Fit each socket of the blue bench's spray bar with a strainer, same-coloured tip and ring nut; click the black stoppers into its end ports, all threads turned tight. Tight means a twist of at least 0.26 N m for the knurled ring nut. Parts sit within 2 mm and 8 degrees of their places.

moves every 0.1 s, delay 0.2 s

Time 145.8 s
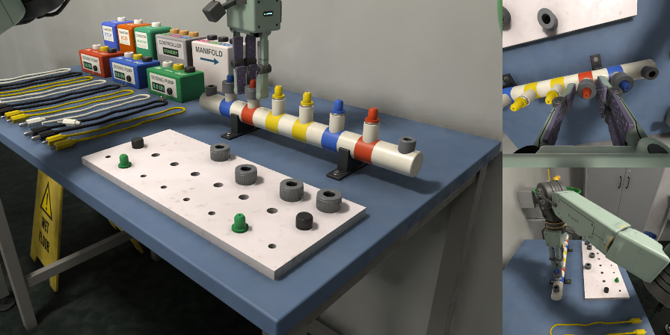C525 R500549441500600500439500579036e411507440

R500500500500448500500
R500500500500447500500
R500500501500447500500
R500500500500448500500
R500500500500447500500
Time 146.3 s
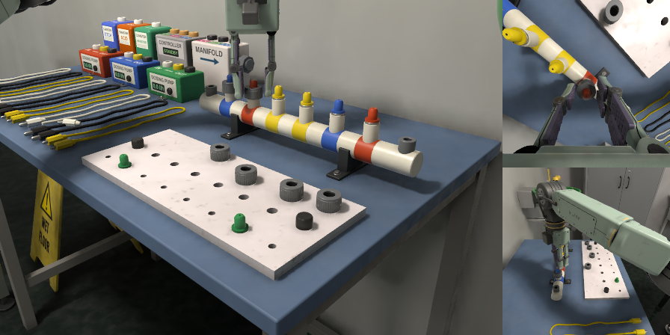C525 R499549442500600500400500497036e410503439

R500500500500447500500e498486495
R500500500500448499500
R500500500500448500500e499500500
R500500500500447500500
R500500500500447500500
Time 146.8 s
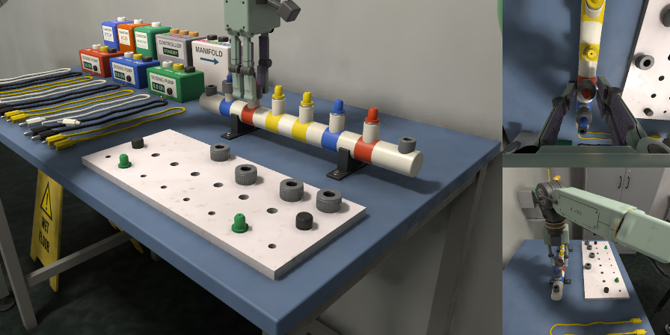C525 R499549442500600500443500418036e410497437

R500499500500447500500e499501500
R500500500500448500500
R500501500500450500500
R500499500500468500500e500496499
R499499499500487500500
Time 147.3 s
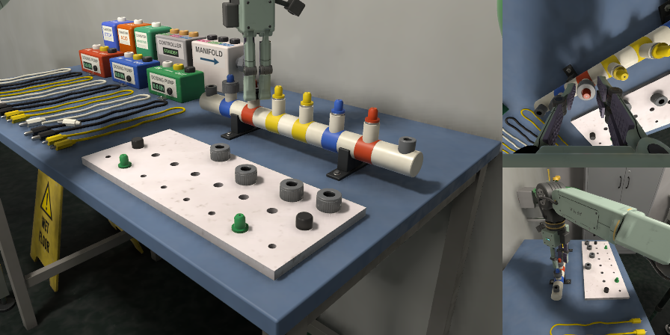C525 R500550442500600500539500408036e410496437

R500501500500498500500
R500501500500500500479
hold
hold
hold
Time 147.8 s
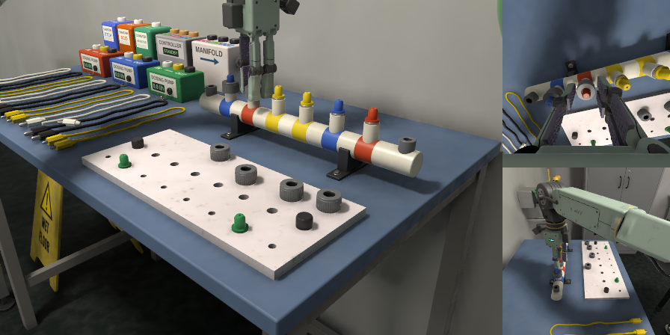C525 R499550441500600500550500413035e409496437

hold
hold
hold
hold
R501500499500504500500
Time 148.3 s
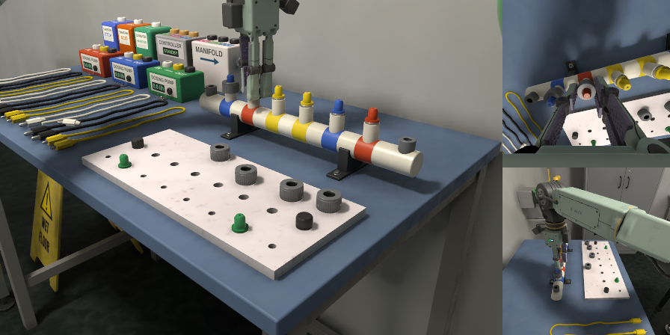C525 R499550442500600500550500413029e409496437

R501500499500523500500
R501500499500543500500
R500500499500555500500
R500500499500558500500
R500500499500558500500
